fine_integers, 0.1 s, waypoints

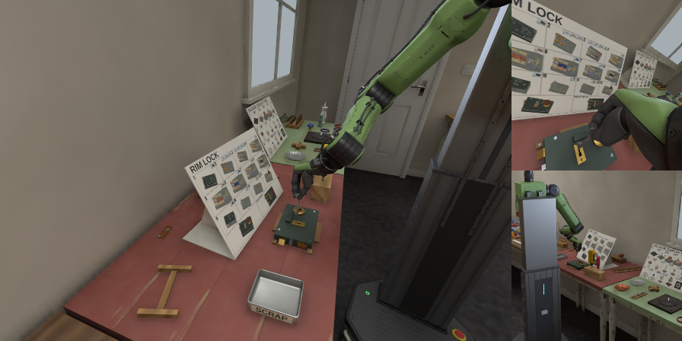R 276 -485 146, 8 -7 -99, -56 -83 2, 0, tips 15 41 124, 23 52 125, 6 51 126, -10 43 55. Base. Camera 898 -285 550, -77 -45 -45, -52 86 3
27559,-48513,14576,29554,-9000,1525,0,1488,4126,12371,2348,5249,12545,627,5144,12572,-1007,4308,5526,0,0,0

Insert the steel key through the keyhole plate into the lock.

26816,-47522,13181,27101,-13667,-197,0,1535,5143,11995,2200,4605,12299,516,4478,12261,-1003,4215,5612,8,0,-1
